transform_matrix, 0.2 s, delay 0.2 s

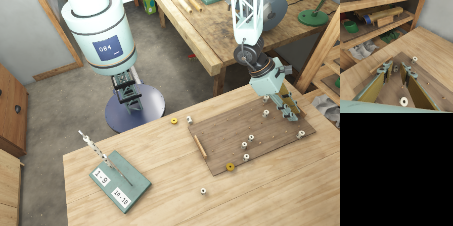R 784 613 48, 52 42 -74, 63 -78 0, 30. Camera 1100 46 805, -57 12 -81, 36 93 -12
matrix: 0.577 0.630 0.520 0.784 0.469 -0.776 0.421 0.613 0.669 0.001 -0.743 0.048; gripper: 0.030

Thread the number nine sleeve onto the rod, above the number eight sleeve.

matrix: 0.577 0.630 0.520 0.784 0.469 -0.776 0.421 0.613 0.669 0.001 -0.744 0.048; gripper: 0.000
